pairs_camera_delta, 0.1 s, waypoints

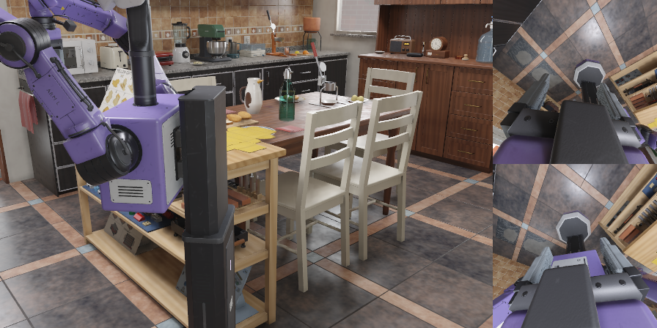R -559 -259 1349, 1 95 32, 13 -32 94, 94. L -762 -178 980, 1 95 32, 13 -32 94, 94. Base. Camera 571, -1 -95 -32

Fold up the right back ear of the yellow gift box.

R: position x=+2 y=-1 z=+1 rotation rx=+0.0 ry=-0.1 rz=+0.1 | L: position x=+1 y=-2 z=+1 rotation rx=-0.1 ry=+0.0 rz=+0.1 | base forward=+29 left=-1 turn_left=-3.8
